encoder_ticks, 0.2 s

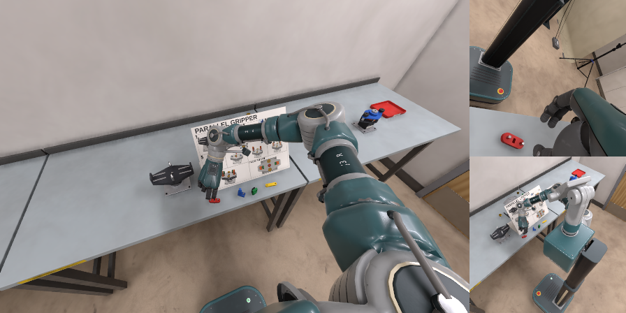R joints 81 33 -111 77 -51 69 54, 483 -75 902, 9 17 -98, -87 49 1, 32, tips 15 23 124, 24 70 125, 7 70 125, -10 40 67, -21 39 60. Torso joints 798. Base. Camera 127 -31 1515, 60 -23 -76, -36 -93 0
2965,2427,788,2929,1472,2839,2665,32,15,23,124,24,70,125,7,70,125,-10,40,67,-21,39,60,798,0,0,2048

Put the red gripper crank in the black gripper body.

2931,2379,782,2853,1454,2875,2586,32,15,23,124,24,70,126,7,70,125,-10,40,67,-21,39,60,798,0,0,2048
